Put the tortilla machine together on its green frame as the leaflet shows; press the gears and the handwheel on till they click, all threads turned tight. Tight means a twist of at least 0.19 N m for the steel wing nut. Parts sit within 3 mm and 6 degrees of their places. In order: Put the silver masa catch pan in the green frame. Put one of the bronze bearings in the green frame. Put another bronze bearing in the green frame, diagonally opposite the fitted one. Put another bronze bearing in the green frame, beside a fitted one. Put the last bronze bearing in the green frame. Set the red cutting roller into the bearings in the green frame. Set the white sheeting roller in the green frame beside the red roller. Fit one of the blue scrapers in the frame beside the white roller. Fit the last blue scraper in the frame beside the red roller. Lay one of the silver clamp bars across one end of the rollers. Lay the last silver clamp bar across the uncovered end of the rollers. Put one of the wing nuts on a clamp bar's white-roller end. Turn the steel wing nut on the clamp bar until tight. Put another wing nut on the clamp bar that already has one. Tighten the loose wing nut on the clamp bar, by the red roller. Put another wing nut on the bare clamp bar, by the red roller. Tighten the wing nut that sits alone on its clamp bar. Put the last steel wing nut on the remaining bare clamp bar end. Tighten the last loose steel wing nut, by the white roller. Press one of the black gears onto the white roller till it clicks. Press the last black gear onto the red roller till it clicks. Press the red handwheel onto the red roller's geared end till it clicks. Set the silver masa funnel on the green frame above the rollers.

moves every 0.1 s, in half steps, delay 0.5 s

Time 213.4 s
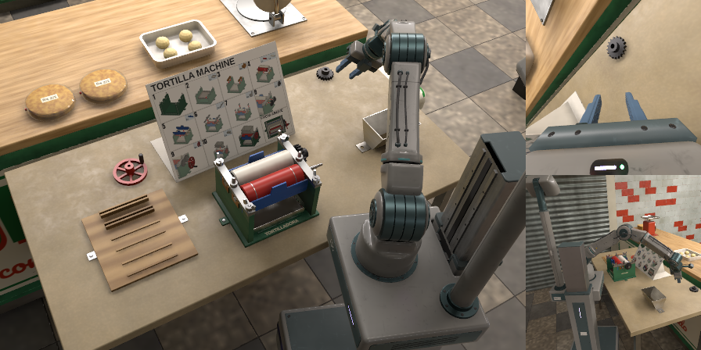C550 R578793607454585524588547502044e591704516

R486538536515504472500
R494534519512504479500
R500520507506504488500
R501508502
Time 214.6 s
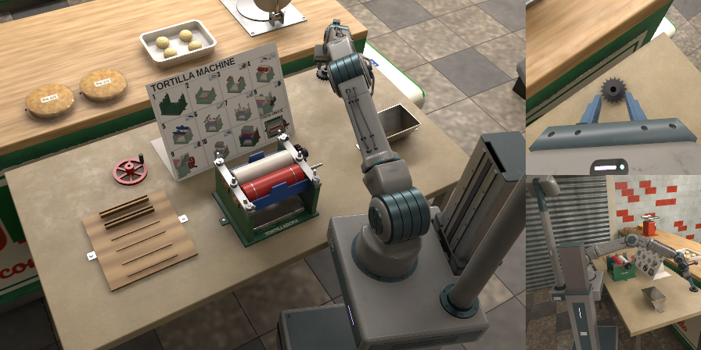C550 R568807633501588547600500497044e564726523

R501522512
hold
hold
R500502500500500500460
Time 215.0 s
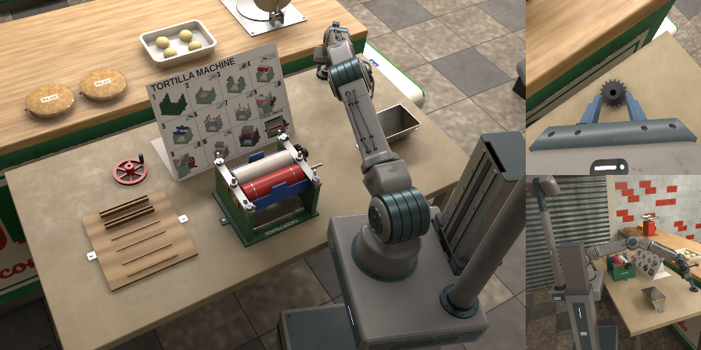C550 R568811635501588547600500497044e565732525

R500502500500500500460
R500502500500500500465
hold
hold
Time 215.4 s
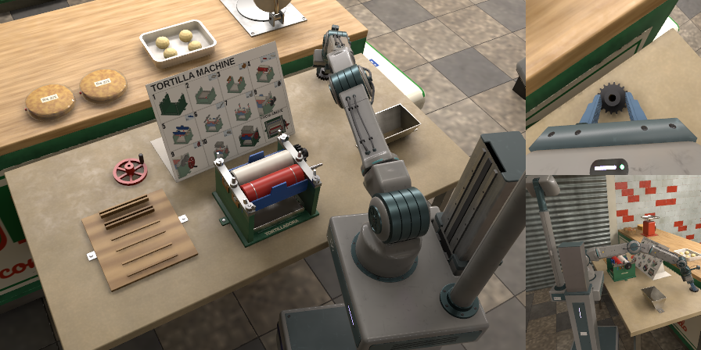C550 R568816638501588547600500497044e567739526

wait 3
R500484493500500503500
R498468480496500505500
R498462448490500514500
R495472413484500523500
R496476393482502530500
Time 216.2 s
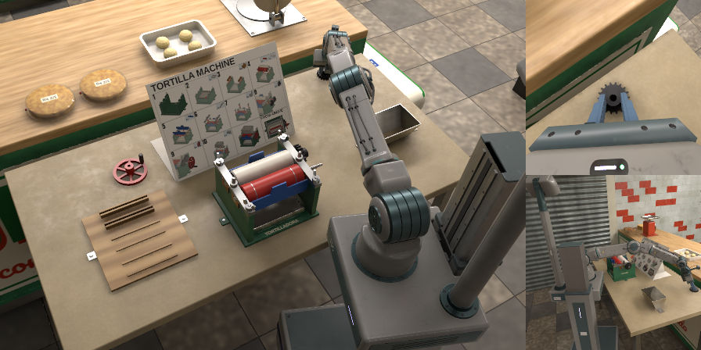C550 R569816638502588547600500497026e567739526

R494476387479502532500
R493478385479500532500
R494478387477500530500
R494476387477500530500
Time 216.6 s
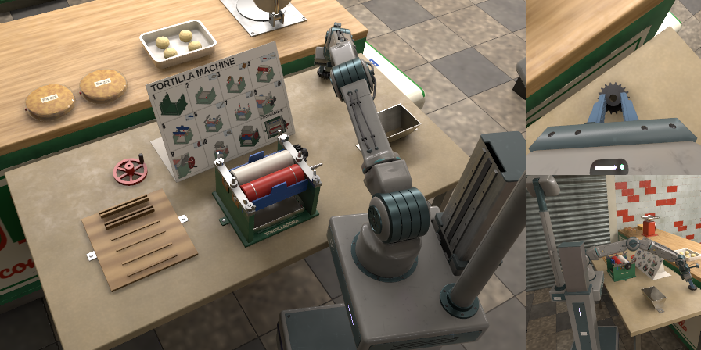C550 R568811633497590544600505497026e566729524

R493474388479502532500
R495476389479502532500
R495474389479500532500
R495474389479500532500
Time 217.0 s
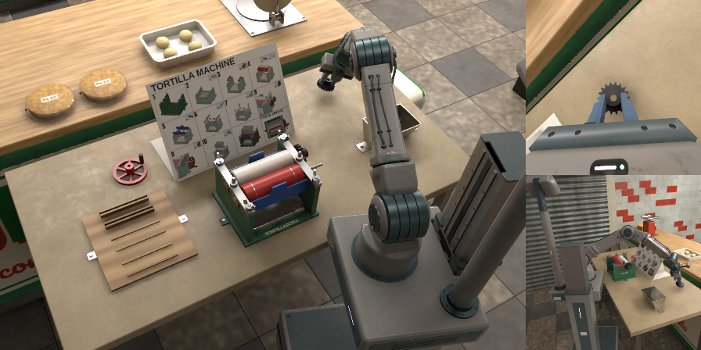C550 R567807613480592534597524495026e575706517

R495474389480500531500
R496474390480502531500
R496472390479502532500
R496472390479500532500
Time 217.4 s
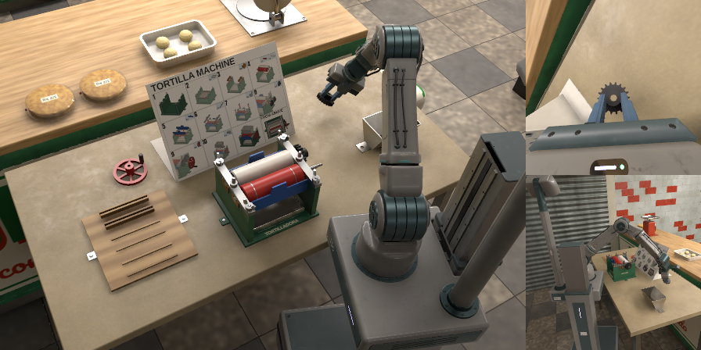C550 R565802586457588520588546488026e586693508

R496472390479500532500
R498472389479500532500
R498472389479500532500
R498472392479500532500
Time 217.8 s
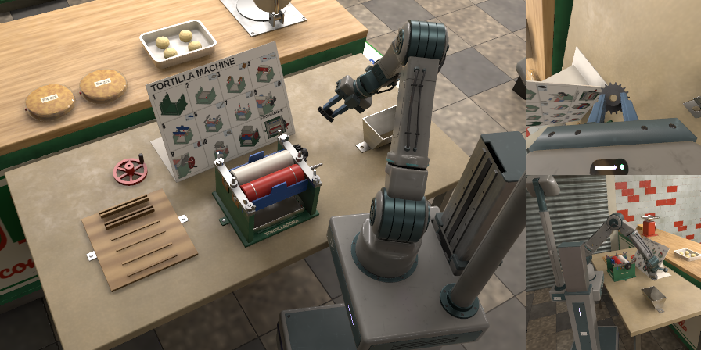C550 R563797563438578509575563480026e596684500

R497474395479502532500
R498482399479502532500
R500492410480500531500
R501508438484500526500
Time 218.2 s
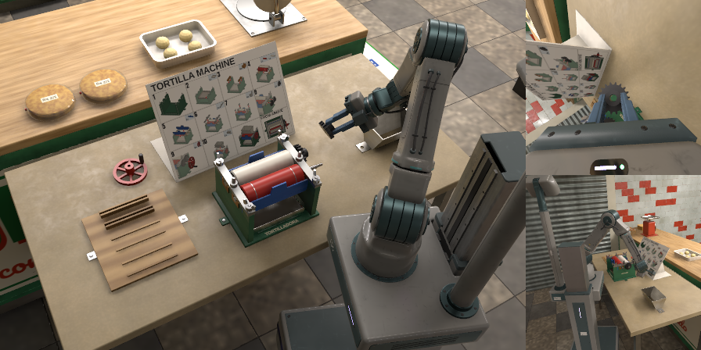C550 R561791539422562500559575469026e603680494

R499520467489500520500
R498516487492500510500
hold
hold
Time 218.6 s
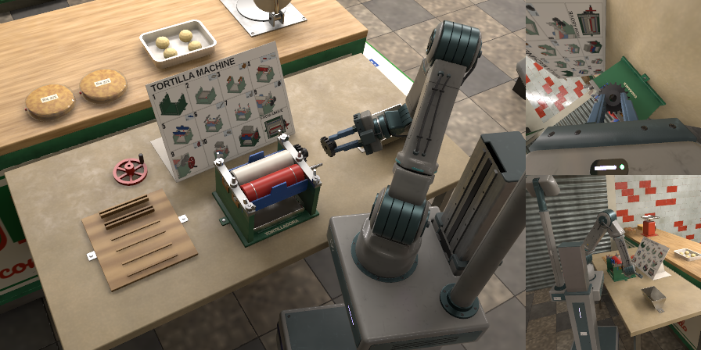C550 R560786517409542493541581458026e609679491

hold
hold
R493504493505498504500
R485508486511498505500
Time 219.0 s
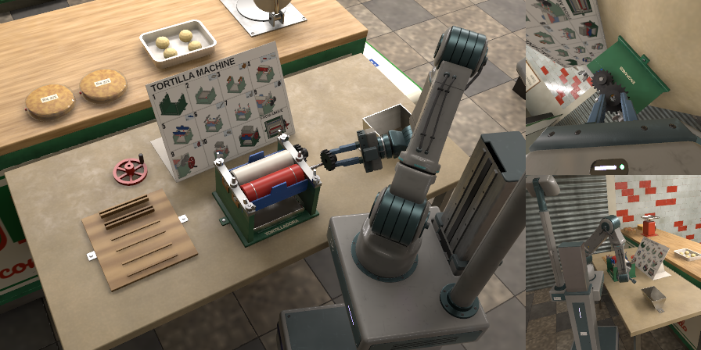C550 R560788508404527491528582450026e616686497

R482506485
R482502488
R478500486
R475500486
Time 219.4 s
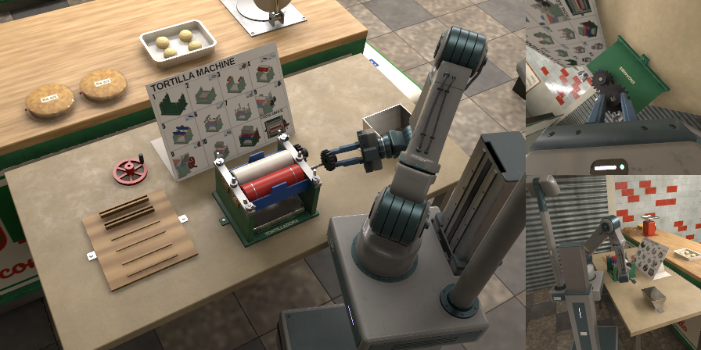C550 R560789508404527490528582451026e616686497

R475498486
R478498486
hold
hold
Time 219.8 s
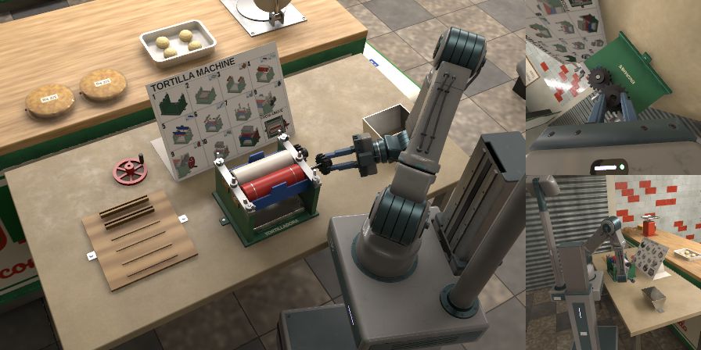C550 R556790505404526491527585454026e616688498

R502500499
hold
R499500498
R492500496
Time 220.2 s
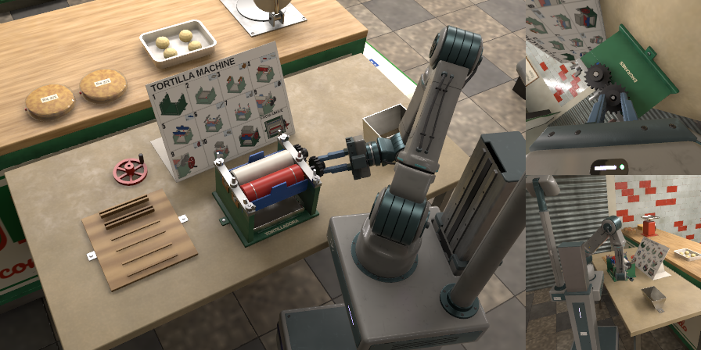C550 R551790502404526491527585454026e614687499

R484500491
R479500488
R479500488
R482500488
R485500489
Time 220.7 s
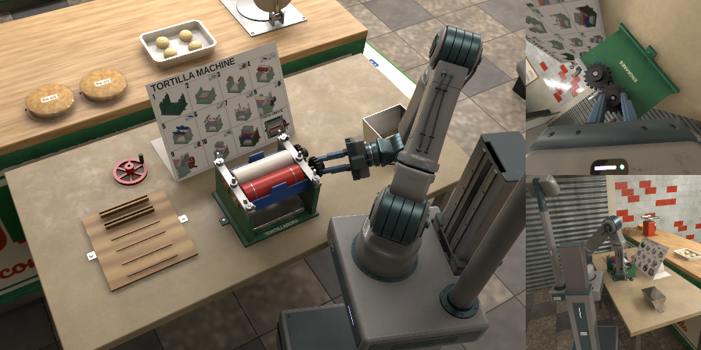C550 R550790502404526491527585454026e614688499

R485500489
hold
hold
R493500493
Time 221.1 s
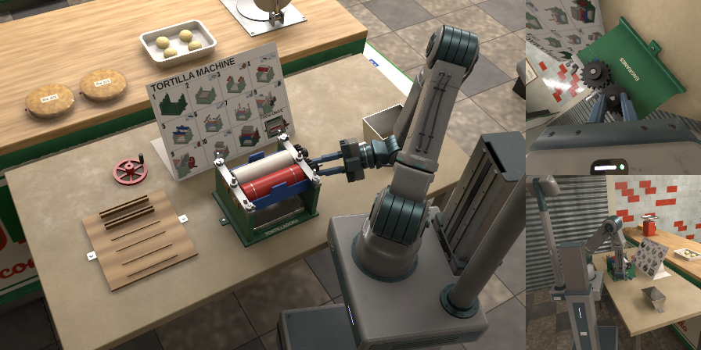C550 R547790500404526491527585454026e612688500

R498500497
R504500499
R510500503e509502499
R508500504
R507500503
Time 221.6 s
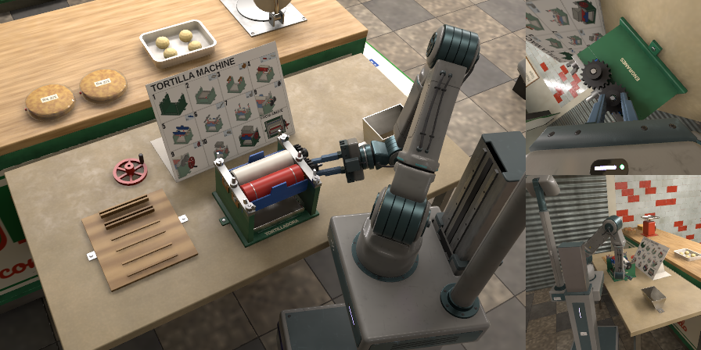C550 R546790500404526492526585454026e612687499

R504500502
hold
hold
R500500500
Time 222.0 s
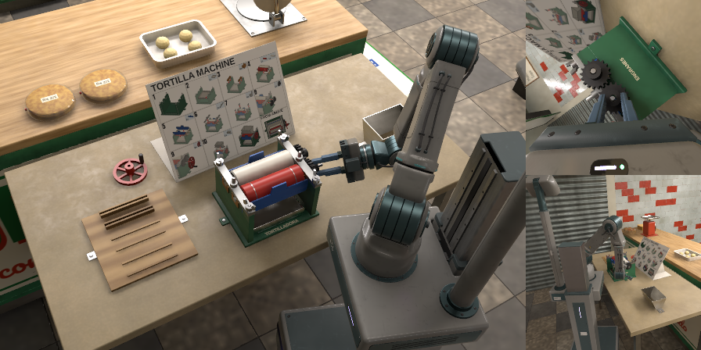C550 R547790500404526491527585454026e613688499

R496500498500500500514
R496500498
hold
R498500497
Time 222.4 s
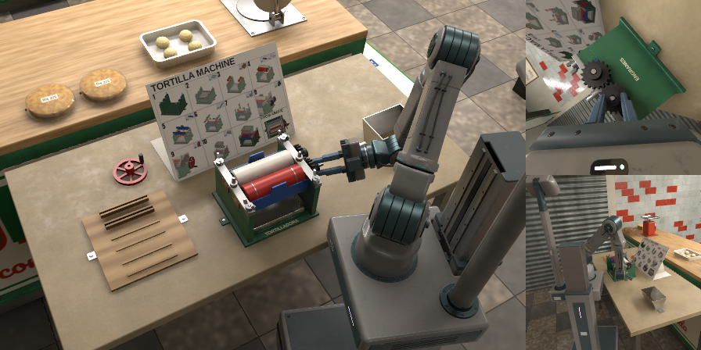C550 R547790500404526491527585454026e613688499

hold
hold
hold
R517500510
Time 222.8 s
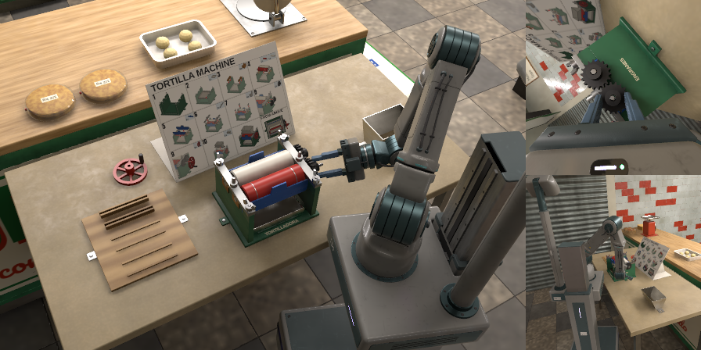C550 R547790500404525491527585454040e613688500

R537496521502500499500
R546474527505500494500
R539446524509498489504
R520420515513496484500
R500404507516496481500
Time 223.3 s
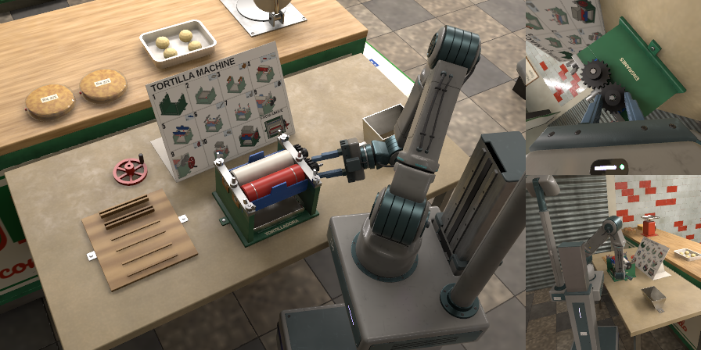C550 R547790500404525491527585454040e613688500

R471412503520496476500
R445432505520496473500
R418466511520494473500
R401496516520496476500
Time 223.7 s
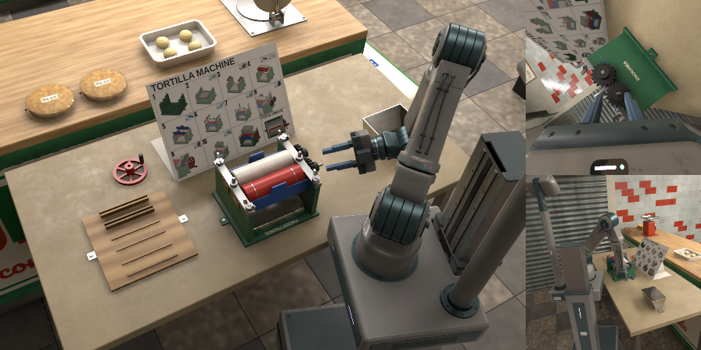C550 R555784504405530492531585457044e612681492

R394516516518496477500
R394524513517496479500
R394526513518498480500e472504512
R393526514518498480500e473508521
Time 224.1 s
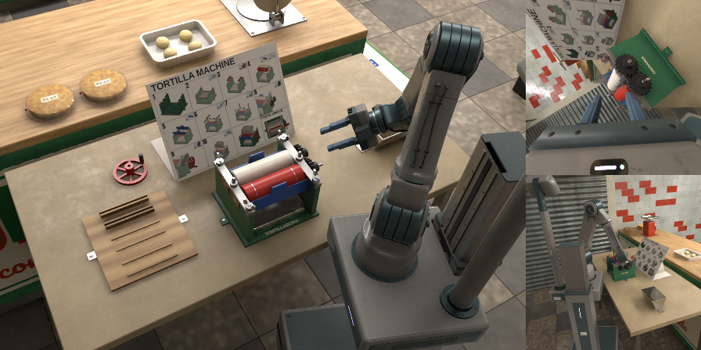C550 R550766506412547494547583470044e597663466

R394526513517496479500
R393528514517496479500
R394528516517498479500
R394528516517498479500
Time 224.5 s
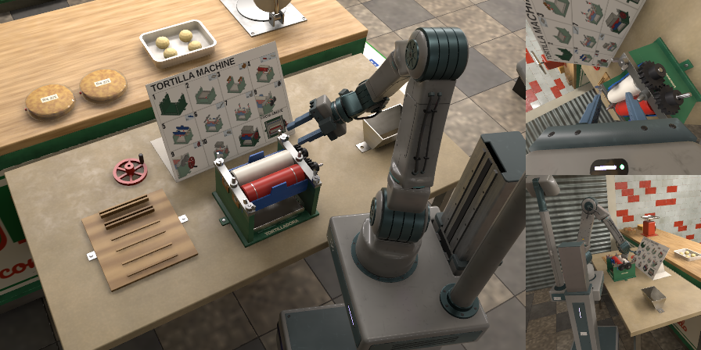C550 R528768509422563498562577482044e587661461

R395526515518496480500
R394528513518496480500e409526513
R396528509517496479500e394530496
R396530505517498479500e385534478
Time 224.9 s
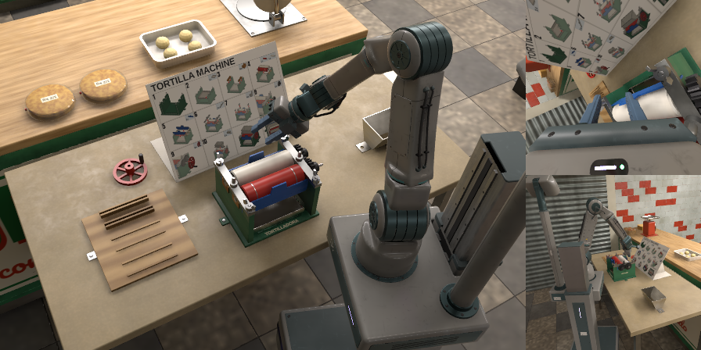C550 R506773513433574504573567493044e580663466

R397532499518498480500e380538462
R398534493518496480500e375546446
R398536491518496477500e375556433
R399536488518496477500
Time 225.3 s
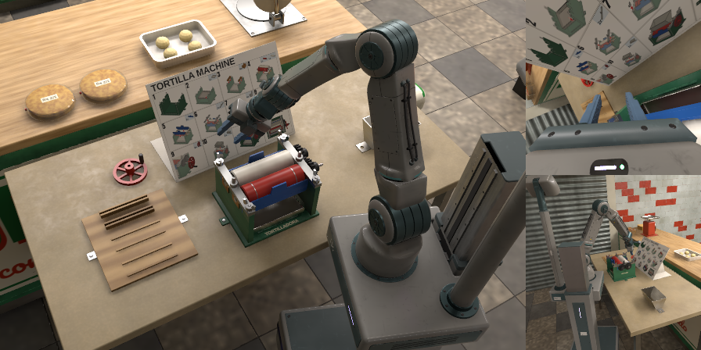C550 R487778516443581511582557501044e565668472

R399534485518498477500
R401534484518498477500
R399536485517496479500
R400538487517496479500
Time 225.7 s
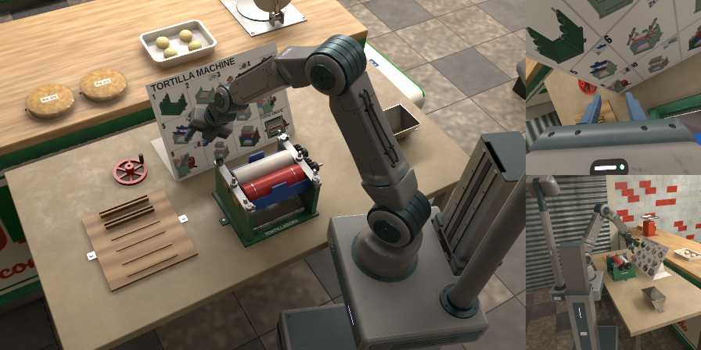C550 R462784517457588521590542510044e540675465

R407540489518496480500
R415546486518496480500
R442546490515496482500
R469540497511498488500
